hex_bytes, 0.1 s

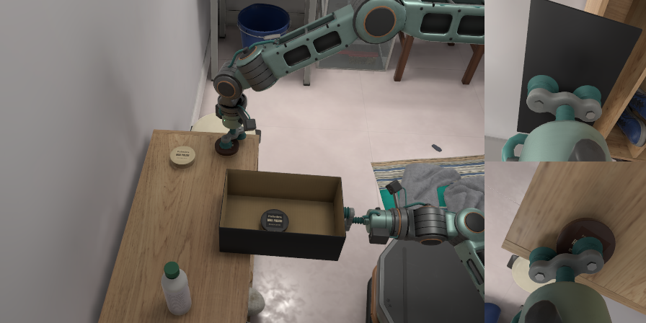R -24 853 831, 0 100 -2, -73 -2 -68, 0. L 208 829 572, -100 -2 8, -2 100 0, 0. Camera 1419, 0 75 66, 100 0 0

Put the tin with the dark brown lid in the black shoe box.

811803739800800800FFF800800800800800800FFF
